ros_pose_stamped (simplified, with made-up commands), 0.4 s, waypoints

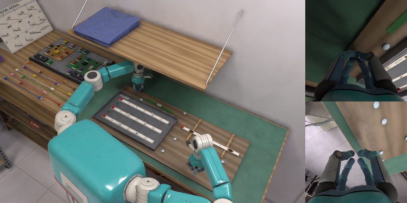R 335 -342 947, 0 0 -100, 41 -91 0, 15, tips 0 -14 123, 14 0 123, 0 14 123, -14 0 123. L 626 306 860, 0 0 -100, 0 -100 0, 1, tips 0 6 123, 7 0 124, 0 -8 124, -7 0 124. Base. Camera -349 -623 2116, 54 45 -71, 66 -75 3
right_pose: {position: {x: 0.3348, y: -0.3425, z: 0.9468}, orientation: {x: -0.978, y: -0.210, z: 0.000, w: 0.001}}
right_gripper: {position: 0.0153}
right_thumb: {thumb_x: 0.0000, thumb_y: -0.0143, thumb_z: 0.1233}
right_index: {index_x: 0.0143, index_y: 0.0000, index_z: 0.1233}
right_middle: {middle_x: 0.0000, middle_y: 0.0144, middle_z: 0.1232}
right_ring: {ring_x: -0.0144, ring_y: 0.0000, ring_z: 0.1233}
left_pose: {position: {x: 0.6263, y: 0.3060, z: 0.8595}, orientation: {x: -1.000, y: -0.002, z: 0.000, w: 0.001}}
left_gripper: {position: 0.0007}
left_thumb: {thumb_x: 0.0000, thumb_y: 0.0060, thumb_z: 0.1233}
left_index: {index_x: 0.0071, index_y: 0.0000, index_z: 0.1236}
left_middle: {middle_x: 0.0000, middle_y: -0.0081, middle_z: 0.1236}
left_ring: {ring_x: -0.0069, ring_y: 0.0000, ring_z: 0.1236}
base: {forward: 0.0000, left: 0.0000, turn_left: 0.000}

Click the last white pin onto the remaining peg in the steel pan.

right_pose: {position: {x: 0.3347, y: -0.3425, z: 0.9469}, orientation: {x: -0.978, y: -0.210, z: 0.000, w: 0.001}}
right_gripper: {position: 0.0154}
right_thumb: {thumb_x: 0.0000, thumb_y: -0.0140, thumb_z: 0.1230}
right_index: {index_x: 0.0143, index_y: 0.0000, index_z: 0.1234}
right_middle: {middle_x: 0.0000, middle_y: 0.0145, middle_z: 0.1232}
right_ring: {ring_x: -0.0145, ring_y: 0.0000, ring_z: 0.1233}
left_pose: {position: {x: 0.5885, y: 0.2777, z: 0.8837}, orientation: {x: -1.000, y: 0.018, z: 0.001, w: 0.001}}
left_gripper: {position: 0.0000}
left_thumb: {thumb_x: 0.0000, thumb_y: 0.0027, thumb_z: 0.1210}
left_index: {index_x: 0.0011, index_y: 0.0000, index_z: 0.1202}
left_middle: {middle_x: 0.0000, middle_y: -0.0020, middle_z: 0.1200}
left_ring: {ring_x: -0.0010, ring_y: 0.0000, ring_z: 0.1201}
